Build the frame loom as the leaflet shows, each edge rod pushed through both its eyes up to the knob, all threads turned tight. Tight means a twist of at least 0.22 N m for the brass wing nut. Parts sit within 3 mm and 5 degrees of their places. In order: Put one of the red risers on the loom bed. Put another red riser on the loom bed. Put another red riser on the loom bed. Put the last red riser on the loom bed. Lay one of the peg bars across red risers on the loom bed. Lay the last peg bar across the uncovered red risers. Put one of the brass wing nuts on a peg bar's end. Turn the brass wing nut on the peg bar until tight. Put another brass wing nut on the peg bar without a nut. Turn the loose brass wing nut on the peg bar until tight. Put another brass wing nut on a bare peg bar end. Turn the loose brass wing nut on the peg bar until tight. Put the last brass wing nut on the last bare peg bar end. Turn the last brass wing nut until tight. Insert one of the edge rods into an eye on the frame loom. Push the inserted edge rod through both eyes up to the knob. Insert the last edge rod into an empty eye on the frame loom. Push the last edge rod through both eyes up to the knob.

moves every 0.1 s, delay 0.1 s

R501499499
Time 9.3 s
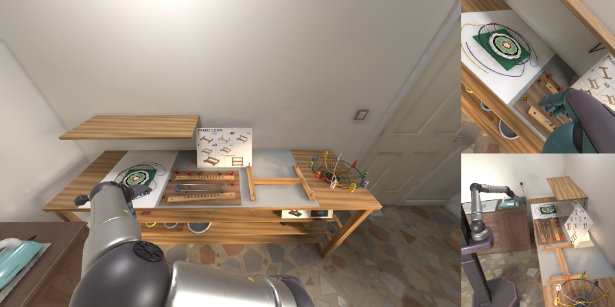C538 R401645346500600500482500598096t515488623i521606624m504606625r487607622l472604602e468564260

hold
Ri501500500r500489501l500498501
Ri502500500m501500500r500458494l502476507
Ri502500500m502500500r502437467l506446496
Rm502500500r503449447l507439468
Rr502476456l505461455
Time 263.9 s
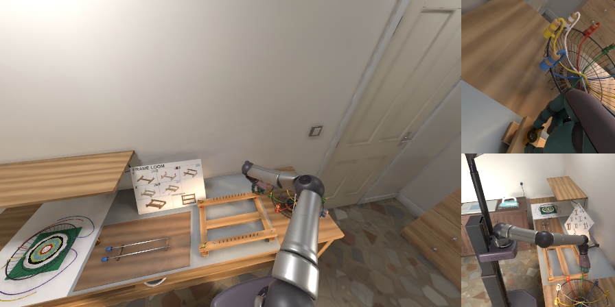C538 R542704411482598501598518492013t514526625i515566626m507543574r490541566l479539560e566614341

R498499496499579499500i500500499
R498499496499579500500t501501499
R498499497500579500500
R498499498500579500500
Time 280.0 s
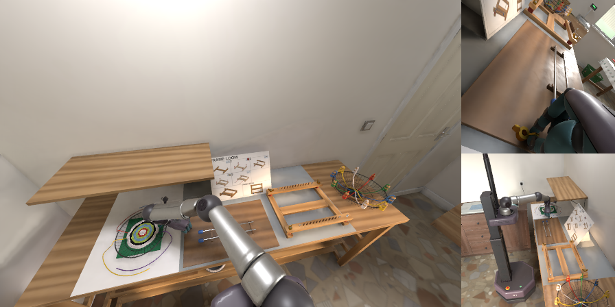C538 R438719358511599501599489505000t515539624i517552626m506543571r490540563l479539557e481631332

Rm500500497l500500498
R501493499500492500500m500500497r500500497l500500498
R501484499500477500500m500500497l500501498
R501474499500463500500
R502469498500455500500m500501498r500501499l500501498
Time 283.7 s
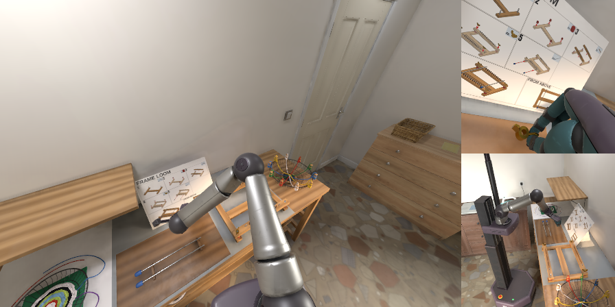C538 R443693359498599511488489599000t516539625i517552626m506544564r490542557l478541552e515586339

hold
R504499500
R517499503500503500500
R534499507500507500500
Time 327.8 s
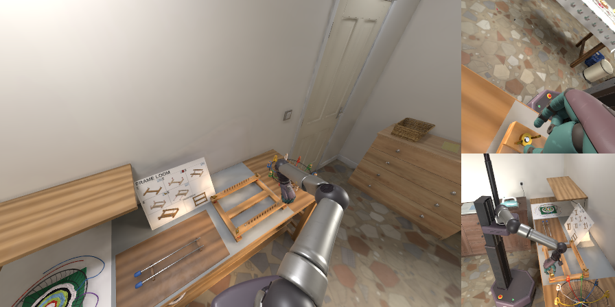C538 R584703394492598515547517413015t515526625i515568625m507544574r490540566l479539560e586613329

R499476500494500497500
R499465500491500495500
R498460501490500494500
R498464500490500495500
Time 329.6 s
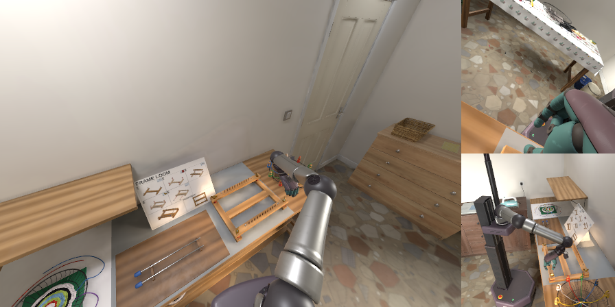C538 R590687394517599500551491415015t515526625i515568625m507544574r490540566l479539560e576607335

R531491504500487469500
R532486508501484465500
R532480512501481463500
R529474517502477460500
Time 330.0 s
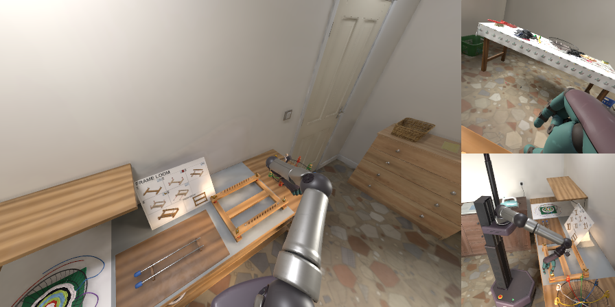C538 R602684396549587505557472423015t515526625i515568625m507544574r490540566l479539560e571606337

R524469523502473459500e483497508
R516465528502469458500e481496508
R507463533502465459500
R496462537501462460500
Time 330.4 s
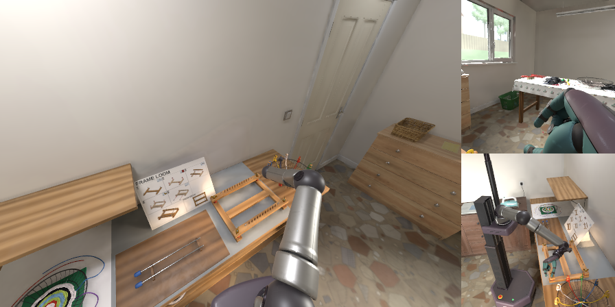C538 R611673405578557526559446440015t515526625i515568625m507544574r490540566l479539560e566604340

R484465540499458461500
R473471540496456463500
R461479537493453465500
R452488532489452468500
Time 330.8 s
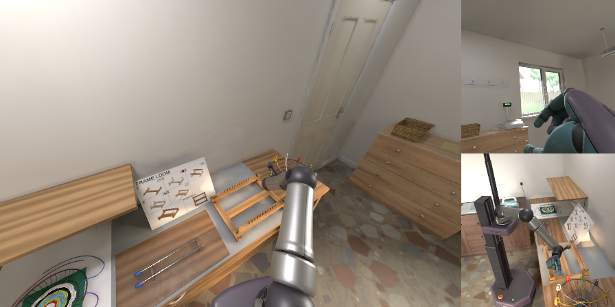C538 R606660420574523563552421468015t515526625i515568625m507544574r490540566l479539560e558602342

R440497527486450472500e471491506
R425504522482448476500e464486505
R412512515478447479500e457482504
R409518503474449482500e455479501
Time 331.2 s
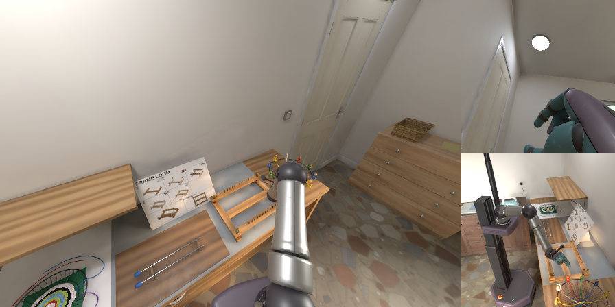C538 R585659430536518592531405507015t515526625i515568625m507544574r490540566l479539560e547598344

R415525488471453484500e455478498
R426530474468458485500e456478495
R439534461466463486500e457479493
R453534452465468486500e459480492
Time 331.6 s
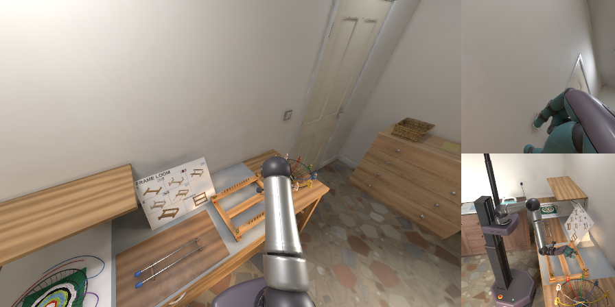C538 R556669427493546589499411546015t515526625i515568625m507544574r490540566l479539560e533590343

R466532444465473486500e461480490
R478528440466478486500e463482489
R488524436467482486500e466482487
R497519436468486487500e468483486
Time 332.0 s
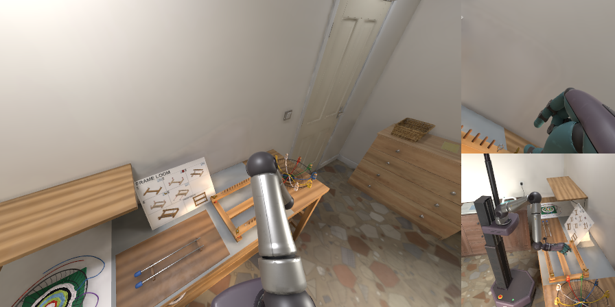C538 R544681409480577560469437571015t515526625i515568625m507544574r490540566l479539560e521584339

R503515436470490488500e471484486
R507510439473493488500e474486486
R510506442476495489500e477487487
R511502447478496490500e480489487
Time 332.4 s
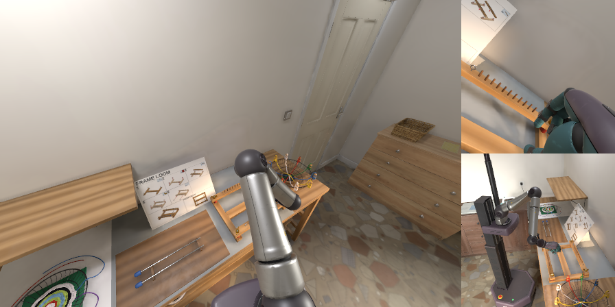C538 R545686387487595529454468583015t515526625i515568625m507544574r490540566l479539560e512579335

R511500452481498491500e483490488
R510499459484498493500e485492490
R509499465487499494500
R508498473490499495500
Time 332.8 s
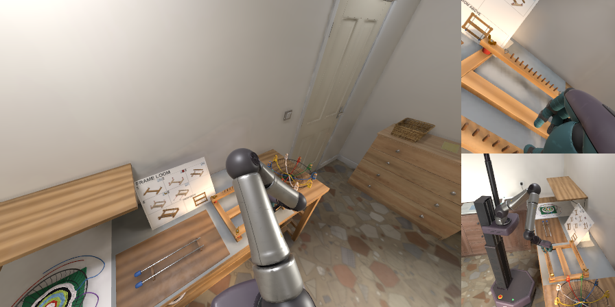C538 R549687371496600509450490586015t515526625i515568625m507544574r490540566l479539560e507576332

R506498480493500496500
R504498487495500498500
hold
hold
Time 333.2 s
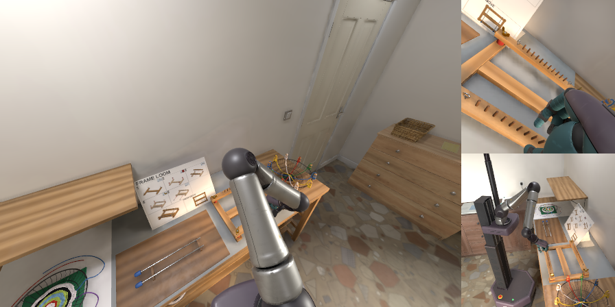C538 R551686365500600500449500586015t515526625i515568625m507544574r490540566l479539560e506575330

R501500499500500500500
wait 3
R500499499
hold
Rt500495501i500507501
Rt500483502i499519502
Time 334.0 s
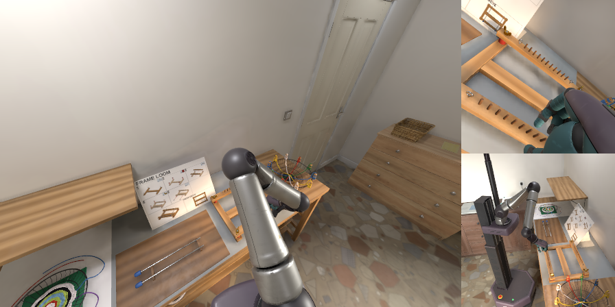C538 R551686364500600500449500586015t515526625i515568625m507544574r490540566l479539560e506575330

Rt500471500i500527500
Rt500470498i500527498
Rt500477496i501520496
Rt500488497
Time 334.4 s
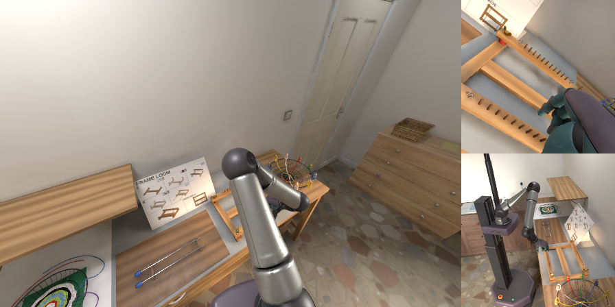C538 R551686364500600500449500586061t515495625i515599626m507544574r490540566l479539560e506575330

hold
hold
hold
B499494500
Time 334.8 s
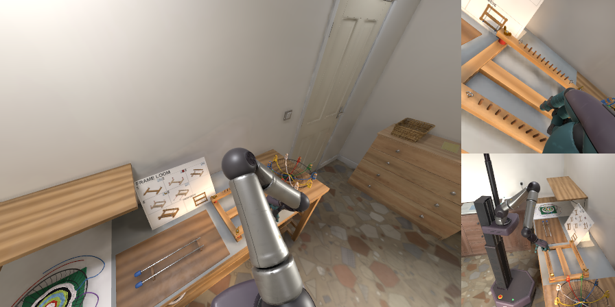C538 R551686364500600500449500586070t515488623i515602625m507544574r490540566l479539560e506575330

B497482500
B495467500
B493454500
B492444500
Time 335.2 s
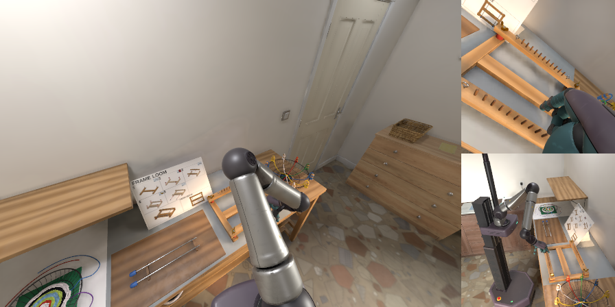C538 R552686364500600500449500586070t515488623i515602625m507544574r490540566l479539560e507575330

B491438500
B491436500
B491439500
B493447501
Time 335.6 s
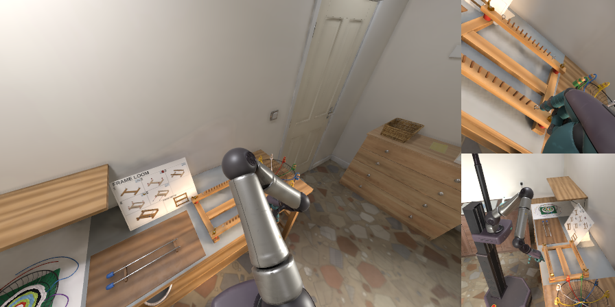C538 R551686364500600500449500586070t515488623i515602625m507544574r490540566l479539560e505575330

B494458501
B496471500
B498486500
hold
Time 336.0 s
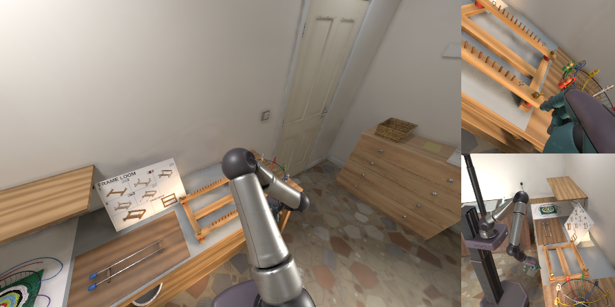C538 R550686364500600500449500586070t515488623i515602625m507544574r490540566l479539560e504575330

hold
hold
hold
hold
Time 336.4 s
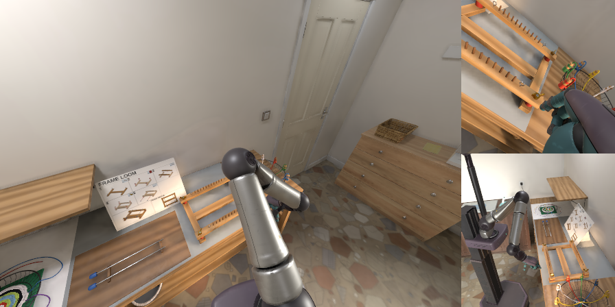C538 R551686364500600500449500586070t515488623i515602625m507544574r490540566l479539560e506575330

hold
hold
hold
hold
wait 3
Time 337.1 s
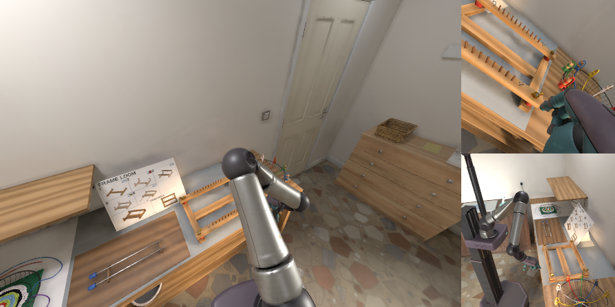C538 R551686364500600500449500586070t515488623i515602625m507544574r490540566l479539560e505575330

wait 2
R484501493t500516501i499489500
R465503487t500518499
R442505480t500516496i500490499e462487472
R429506476t500511489i500490488e454486463
R421507473500500499500t501511485i501488482e450486455
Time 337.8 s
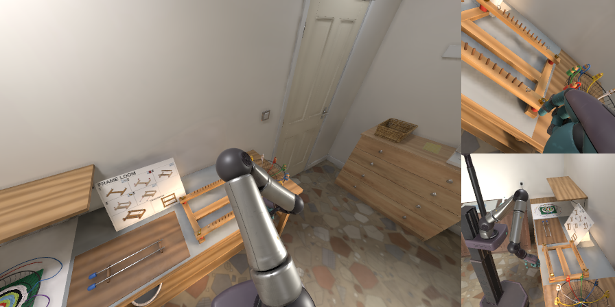C538 R539687361500600500449500586046t515506621i515590625m507544574r490540566l479539560e496572323

R419507472501500499500t501512487i501490484e452486449
R418507471t502513493i502491493e454487445
R419507471i502489499e458489441
R419507471t501511499i501488500e461492439
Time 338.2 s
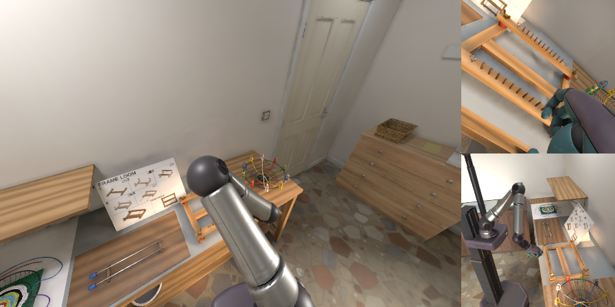C538 R513690352501600501449500586023t517521607i516575608m507544574r490540566l479539560e481567306

R419507471500499500500i500495500e465494437
R419507471i500495500e469495436
R419507472t500503500e473499437
R419507472501500499500t500496499i501495498l500500499e478501438
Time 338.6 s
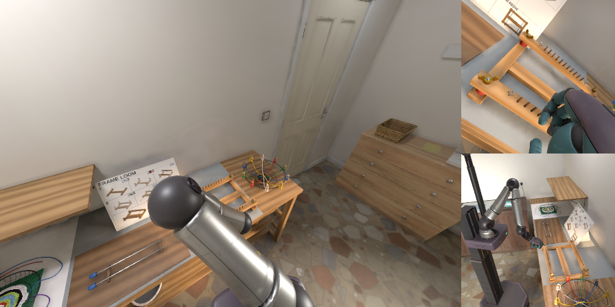C538 R486692344501600501449500586009t517530606i517565608m507544574r490540566l479539560e470566286

R419507472t500498500i500498500l501500500e481504440
R419508471t500501499i501495498e484508444
R419509471t501510497i502491496m500500497r500500498l500501498e484513448
R419511471t500501500i500499500m499500500r499500500l500501500e484518453
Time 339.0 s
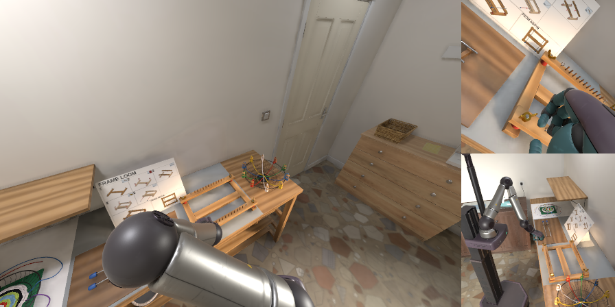C538 R460695335503600501449500586007t517530606i518560607m507544574r490540566l479539559e465568268

R419513472t500499501i499504502r500500501l500500501
R420515472m500500502
R420517472501499499500t500499501
R420517472
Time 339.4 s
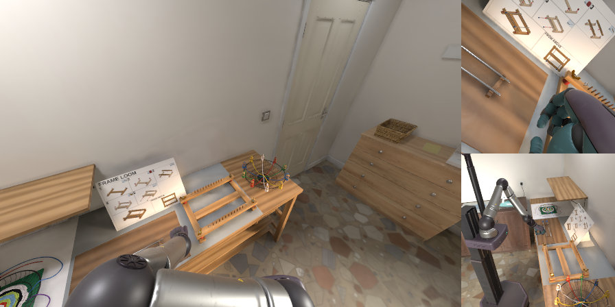C538 R433699326503600501449500586007t517531606i518562608m506544574r490540566l479539560e459575255

R420518473
R420518473
R420518473
R420517473
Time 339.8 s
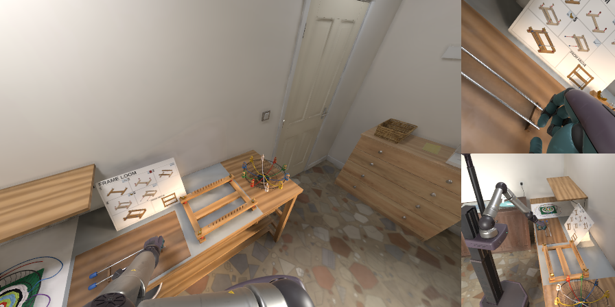C538 R407706318504600502448500586007t518531606i518562608m507544574r490540566l479539560e454587248

R421517472e483546497
R423517473500500500500
R427516475
R438513479501500500500
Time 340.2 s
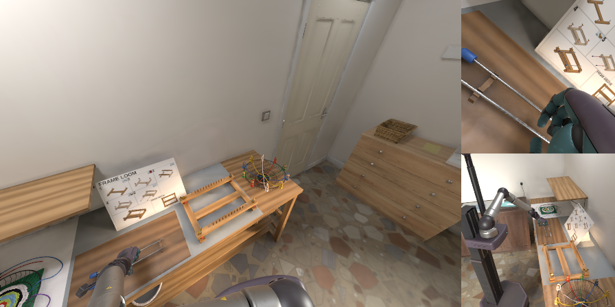C538 R381712309505600502448501586007t518531606i518562608m507544574r490540566l479539560e449602248

R453509484
R472505490
hold
hold
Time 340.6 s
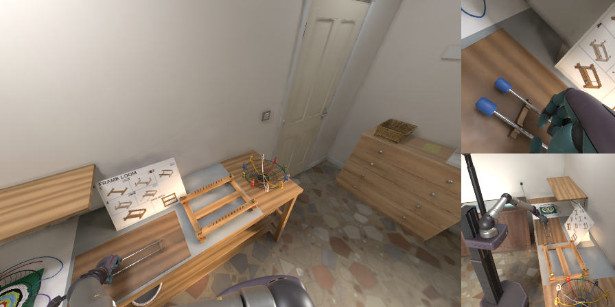C538 R366715304505600503448500586007t518531606i518562608m507544574r490540566l479539560e447612250

hold
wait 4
R502499501
hold
hold
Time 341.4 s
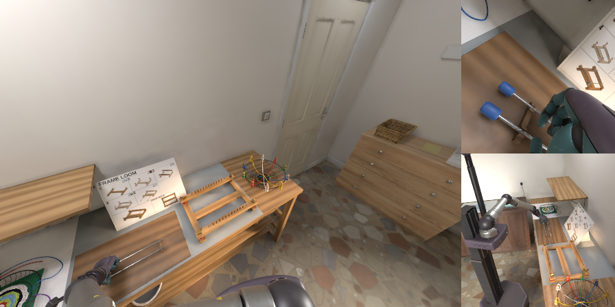C538 R365715304505600503448500586007t518531606i518562608m507544574r490540566l479539560e447612250

hold
hold
R502506500500499500500
R503514501
R504519501
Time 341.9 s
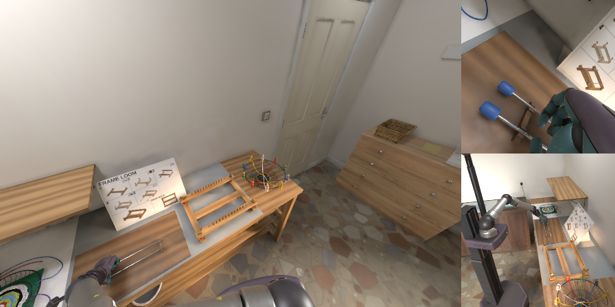C538 R366717305505600503448500585007t518531606i518562608m507544574r490540566l479539560e446613251

R503518501
R502511500
hold
hold
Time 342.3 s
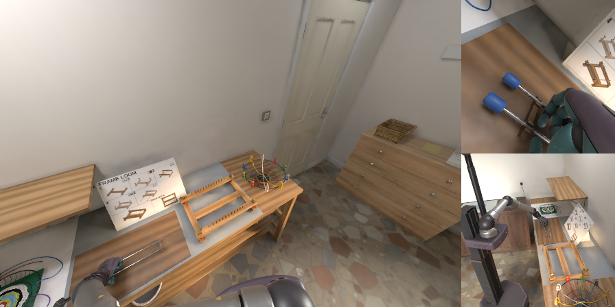C538 R366722305505600503447500585007t518531606i518562608m507544574r490540566l479539560e446617251

Rt500505500i501495500
hold
Ri501495500
Rt500502500i500495500
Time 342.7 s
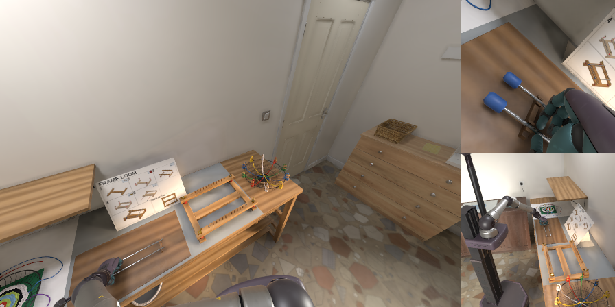C538 R366722305505600503448500585000t518536606i519558608m507544574r490540566l479539560e446617251

Ri500495500
Rt500501500i500495500
Rt500500498i500497498r500500499l500500499
Rt501508494i502492494m500500497r500500497l500500498
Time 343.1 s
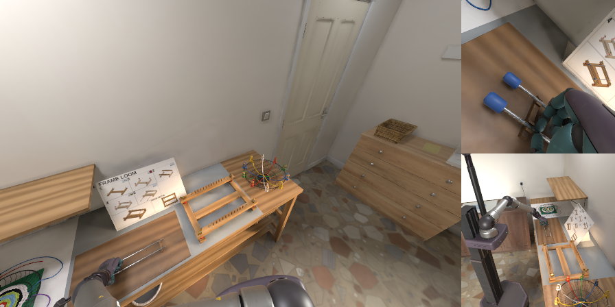C538 R366722305505600503448500585000t517536607i519554608m507544574r490540566l479539560e446617251

Rt502515490i503487489l500500497
Rt502516491i503486490m500500497r500500497l501500497
Rt502516492i503485491m500500497r500500497
R501496500t502515492m500500497r500500497l501501497
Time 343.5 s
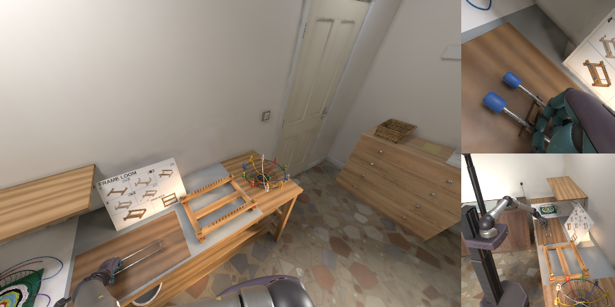C538 R366722305505600503448500585000t518538604i519552607m507544570r491540563l479539556e446617251

R501492500t502516491m500500497r500500497
R501489500i504484489m500500497r500500497l500500498
R501487499t503517490m500500497r499500497l500500498
R501483499
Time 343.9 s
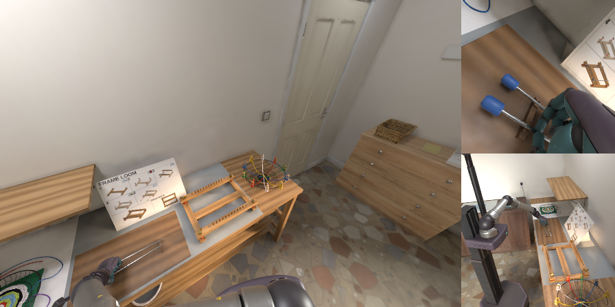C538 R366719305505600503448500585000t517539605i519552608m507544567r491540559l479540554e446615251

R501480499i504483488m500500497r500501498l500501498
R502478500
R502480500
R501485500m500501499r499501499l500501499
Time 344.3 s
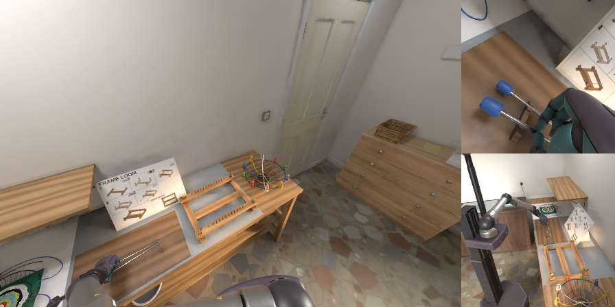C538 R366713305504600503448500585000t517538606i519552608m507544564r491540557l479541552e447610250

hold
hold
Rr500502499
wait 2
R501487499
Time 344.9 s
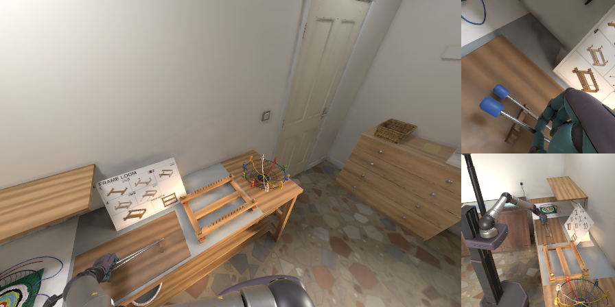C538 R366711305505600503448500585000t517538606i519552608m507545563r490543556l478541551e447609250

R502474499
R503457500
R509447501500499500500
R525449504499495500500
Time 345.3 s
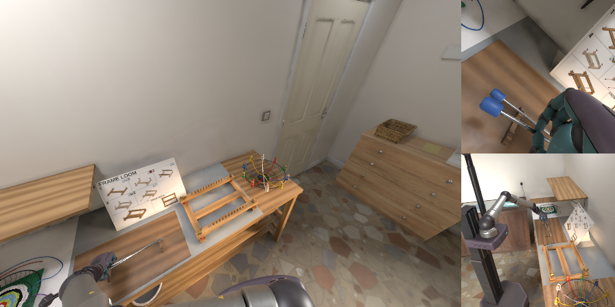C538 R366703305504600503447500585000t517538606i519552608m507545563r490543556l478541551e449600250

R544458507499490500500
R562475510498486500500
R571487511499484500500
R575496511498483500500
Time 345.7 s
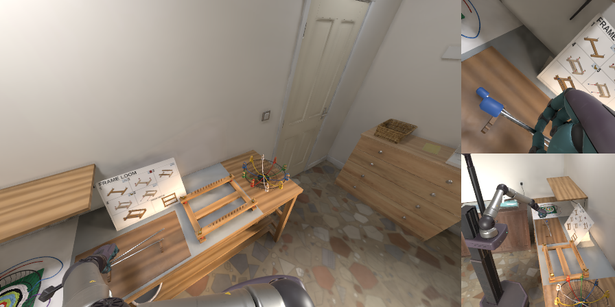C538 R380690307504600502439501579000t517538606i519552608m507545563r490543556l478541551e457580251

R575499511499483500500
R575499511498483500500
R575499511498483500500
R576499511498483500500
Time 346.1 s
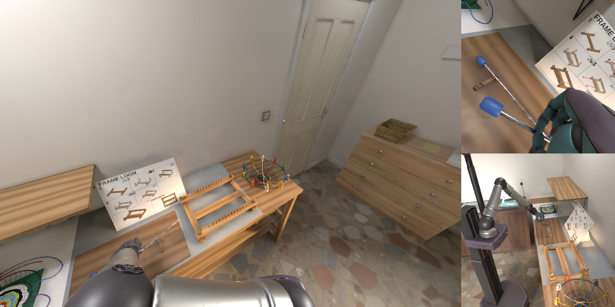C538 R404690311503600502425501566000t517538606i519552608m507545563r490543556l478541551e466566261

R576499511498483500500
R575499511498483500500e532476548
R575499511498483500500e532480547
R574499510498483500500e532484545
